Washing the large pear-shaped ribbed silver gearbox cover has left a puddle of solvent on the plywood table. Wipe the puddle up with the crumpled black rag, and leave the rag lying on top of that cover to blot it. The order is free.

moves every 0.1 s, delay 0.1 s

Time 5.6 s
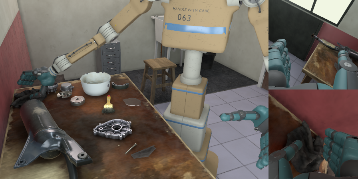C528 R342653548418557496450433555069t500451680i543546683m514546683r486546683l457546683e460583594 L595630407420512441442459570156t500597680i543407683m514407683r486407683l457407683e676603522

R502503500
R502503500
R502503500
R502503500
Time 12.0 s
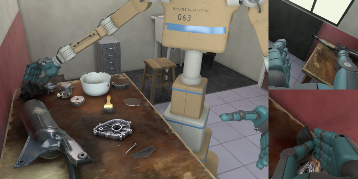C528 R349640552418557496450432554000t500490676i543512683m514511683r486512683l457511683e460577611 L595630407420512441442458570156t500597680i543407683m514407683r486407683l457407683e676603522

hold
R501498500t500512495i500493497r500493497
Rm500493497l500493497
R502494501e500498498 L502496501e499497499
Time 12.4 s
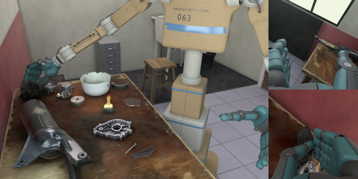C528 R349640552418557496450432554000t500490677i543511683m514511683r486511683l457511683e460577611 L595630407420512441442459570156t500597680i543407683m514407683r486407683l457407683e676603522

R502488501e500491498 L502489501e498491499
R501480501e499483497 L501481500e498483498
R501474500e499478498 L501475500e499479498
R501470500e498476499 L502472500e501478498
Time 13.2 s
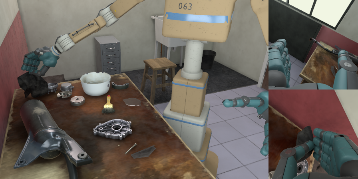C528 R349623552418557496450432554000t500490677i543511683m514511683r486511683l457511683e459560611 L595613407420513441442459570156t500597680i543407683m514407683r486407683l457407683e677587522

R501486501e501487494 L501487500e495484498
L502495501
hold
hold
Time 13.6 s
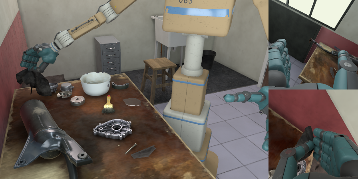C528 R349620552418557496450433554000t500490677i543511683m514511683r486511683l457511683e460557610 L595610407420513441442459570156t500597680i543407683m514407683r486407683l457407683e676583522

hold
R502497501
hold
hold
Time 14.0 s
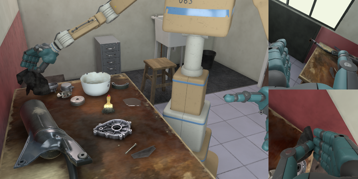C528 R349620552418557496450432554000t500490677i543511683m514511683r486511683l457511683e460557611 L595610407420512441442459570156t500597680i543407683m514407683r486407683l457407683e676583522

hold
R508497498501496499500
R515497495503492499500
R522497493504489498500
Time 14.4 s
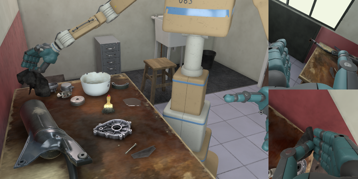C528 R352620550419558492446432550000t500490677i543511683m514511683r486511683l457511683e461556613 L595610407420512441442459570156t500597680i543407683m514407683r486407683l457407683e676583522

R526497491505486497500r500493497
R529496489506484497500
R531496488506483497500
R533497488506483497500
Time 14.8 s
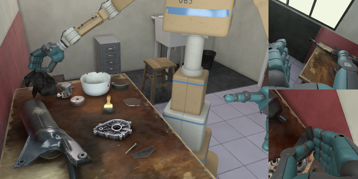C528 R364620546425563480435431530000t500490677i543511683m514511683r486511683l457511683e462552622 L595610407420512441442459570156t500597680i543407683m514407683r486407683l457407683e676583522

R533497487506483497500
R534497486505483497500
R534496486505482497500
R535496486505482497500
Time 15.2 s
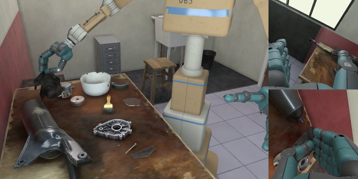C528 R379620540434567468427432506000t500490677i543511683m514511683r486511683l457511683e463548628 L595610407420512441442459570156t500597680i543407683m514407683r486407683l457407683e676583522

R537497486504482498500
R538497486504482498500
R538496485504482497500
R540497485503482497500
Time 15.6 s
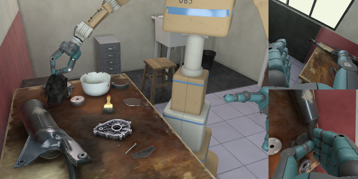C528 R395619533446572456427434482000t500490677i543511682m514511682r486511683l457511682e464544633 L595610407420512441442459570156t500597680i543407683m514407683r486407683l457407683e676583522

R542497485502482497500
R543497487501482497500
R545497487500482497500
R547499489500482497500
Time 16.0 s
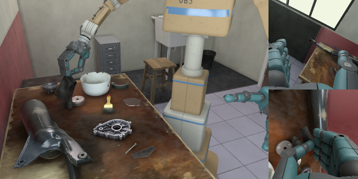C528 R413619527461575446432437462000t500490677i543511682m514511682r486511682l457511682e466542636 L595610407420512441442459570156t500597680i543407683m514407683r486407683l457407683e676583522

R549499489499482497500
R551499491497483497500
R552499494496484496500
R552500498495485495500
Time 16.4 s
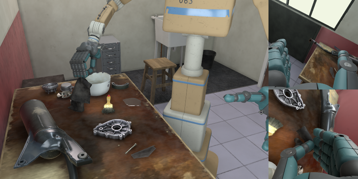C528 R435620523479574436441438448000t500490677i543511682m514511682r486511682l457511682e471543640 L595610407420512441442459570156t500597680i543407683m514407683r486407683l457407683e676583522

R553501500495487495500
R552502505494490495500
R552503510494492494500
R550503516495494494500
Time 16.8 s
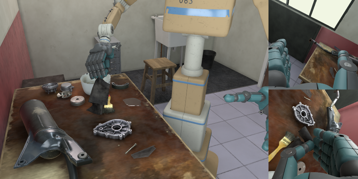C528 R457622525495569428445438444000t500490677i543511682m514511682r486511682l457511682e482547647 L595610407420512441442459570156t500597680i543407683m514407683r486407683l457407683e676583522

R548504521496497494500
R547505525495500493500
R545507527495504492500
R541508525495508491500
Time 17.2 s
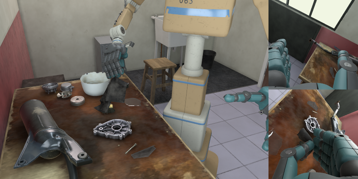C528 R477625535500564423440439449000t500490677i543511682m514511682r486511682l457511682e503548657 L595610407420512441442459570156t500597680i543407683m514407683r486407683l457407683e676583521

R537510522495512490500
R530513519495514491500
R523516515495514492500
R518521513496512493500
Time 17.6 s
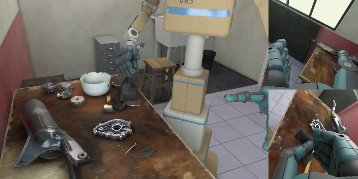C528 R491630543492558419424444467000t500490677i543511682m514511682r486511682l457511682e533552658 L595610407420512441442458570156t500597680i543407683m514407683r486407683l457407683e675583521

R514527511498510495500
R508536508499506497500
R502543506499502498500
R499544505500501499500
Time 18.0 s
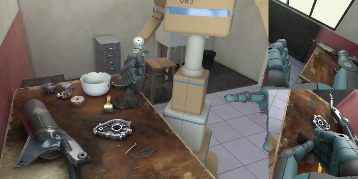C528 R495645546487556418418447477000t500490677i543511682m514511682r486511682l457511682e545559651 L596610407420512441442458570156t500597680i543407683m514407683r486407683l457407683e675583521

R498541505
R499533504501500501500
R499525504
R500513503
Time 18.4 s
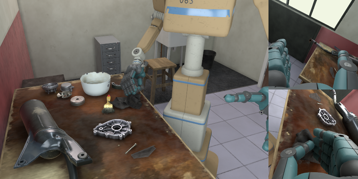C528 R494660547486556418419446477000t500490677i543511682m514511682r486511682l457511682e543566645 L595610407420512441442458570156t500597680i543407683m514407683r486407683l457407683e675583521

R500504502500501500500
hold
hold
hold
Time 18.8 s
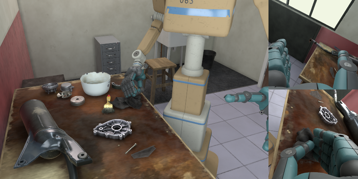C528 R494662547485556419419446478000t500490677i543511682m514511682r486511683l457511682e544566644 L595610407420512441442458570156t500597680i543407683m514407683r486407683l457407683e675583521

R499503511502499499500
R499507522504499499500
R500505532
R501501535500501500500
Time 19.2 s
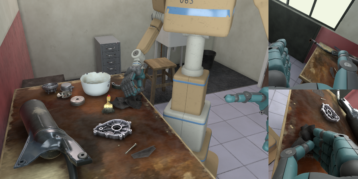C528 R494664555486559421418448475000t500490677i543511682m514511682r486511682l457511682e542563648 L595610407420512441442458570156t500597680i543407683m514407683r486407683l457407683e675583521

R502499535499503500500
R503499526498503500500
R507500504499499500500
R510500482499494500500
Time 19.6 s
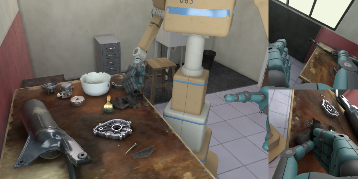C528 R496664565485558420418447477000t500490677i543511682m514511682r486511682l457511682e543560651 L595610407420512441442458570156t500597680i543407683m514407683r486407683l457407683e675583521

R511499467499491499500
R512499463499491499500
R513499462500491500500
R513499462500492500500
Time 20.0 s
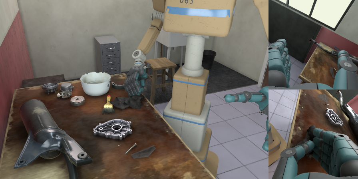C528 R502664550496557418421447468000t500490677i543511682m514511682r486511682l457511682e543566645 L595610407420512441442458570156t500597680i543407683m514407683r486407683l457407683e675583521

R512498462500493500500
R510499465501495500500
R499499469501499500500
R487499474501504500500
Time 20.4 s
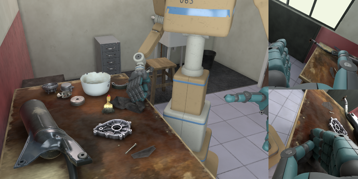C528 R505664534500558418424447462000t500490677i543511682m514511682r486511682l457511682e545572637 L595610407420512441442458570156t500597680i543407683m514407683r486407683l457407683e675583521

R475499483500508499500
R468499492499510500500
R471499505499508500500
R478499517500507500500
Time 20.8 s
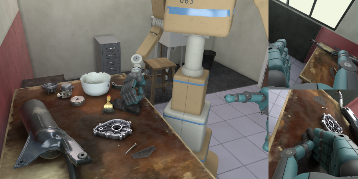C528 R493664529491558419419448472000t500490677i543511682m514511682r486511682l457511682e540575635 L595610407420512441442458570156t500597680i543407683m514407683r486407683l457407683e676583521

R483499529500507500500
R486499537499507501500
R487499540499507501500
R487500540500508500500
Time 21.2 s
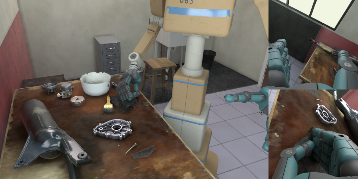C528 R486664544483557420417448480000t500490677i543511682m514511682r486511683l457511682e538570642 L595610407420512441442458570156t500597680i543407683m514407683r486407683l457407683e676583521

R486500539500509500500
R488499538500509501500
R494499534501508501500
R502499528
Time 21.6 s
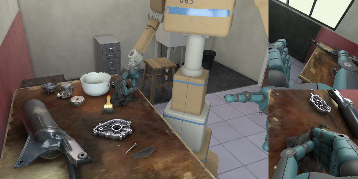C528 R481664559473558423415448490000t500490677i543511682m514511682r486511683l457511682e538563649 L595610407420512441442458570156t500597680i543407683m514407683r486407683l457407683e675583521

R514499518500499500500
R523499509500495500500
R522499492499492500500
R517499478499490500500
